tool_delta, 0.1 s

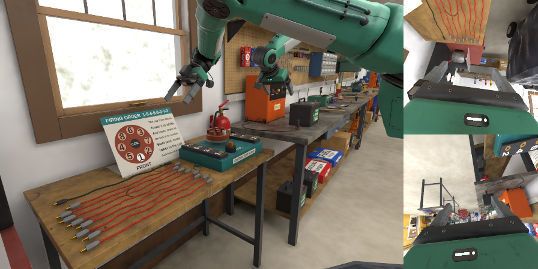R 348 81 1013, 50 70 52, -73 1 69, 97. L -87 75 763, -55 72 -42, 62 1 -79, 110. Base. Camera 446, -1 26 97, 100 3 0

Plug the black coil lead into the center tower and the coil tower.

R501529500501500501471 L500500500500500500500
